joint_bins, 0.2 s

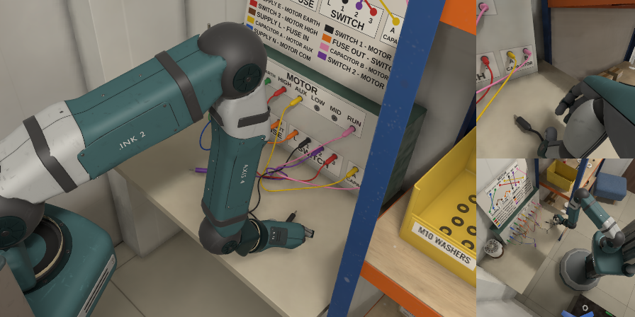R joints 44 67 122 -62 55, 438 -312 836, 65 6 -76, 9 -100 0, 13, tips 17 27 106, 17 67 108, 6 43 74. Torso joints 759. Base. Camera -256 -394 1717, 69 19 -70, 28 -96 1

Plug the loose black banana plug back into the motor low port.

122 134 117 127 136 33 128 127 129 128 128 128 128 128 128 128 128 128 128
